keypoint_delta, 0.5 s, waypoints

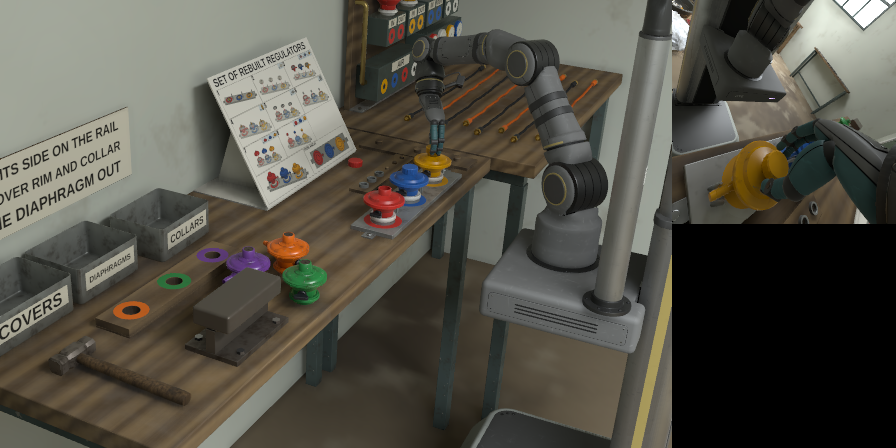R 251 758 2046, 0 100 0, 4 0 -100, 40, tips 12 13 104, 20 66 106, 6 66 105. Base. Camera 850, 2 42 91, 100 -4 0

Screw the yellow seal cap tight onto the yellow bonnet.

R500500500497500489502500510t500506500i500494500m500496501 B500500500
